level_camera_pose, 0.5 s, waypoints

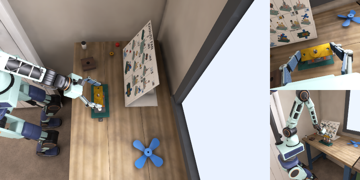R -113 921 458, 69 72 9, 12 0 -99, 115. Base. Camera 1058, 7 88 47, 100 -8 0
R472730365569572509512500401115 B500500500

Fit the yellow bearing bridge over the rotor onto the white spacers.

R472733365570571508512500401101
